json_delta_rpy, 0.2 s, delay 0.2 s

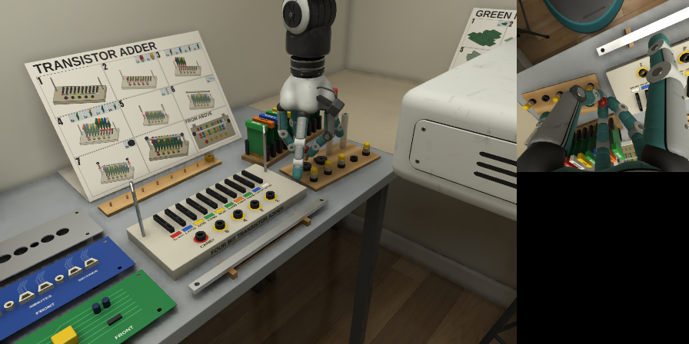R 461 -30 100, 0 0 -100, 97 25 0, 9, tips 0 -12 146, 96 -31 142, 7 10 147, -7 11 146, -96 -31 142. Base. Camera 29 490 441, 64 -58 -50, -69 -72 -4

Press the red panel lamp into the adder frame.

{"arm": {"position": {"x": 2.1, "y": 47.5, "z": -0.6}, "rotation": {"roll": -0.5, "pitch": 0.0, "yaw": -2.6}, "grip": 0.00}}
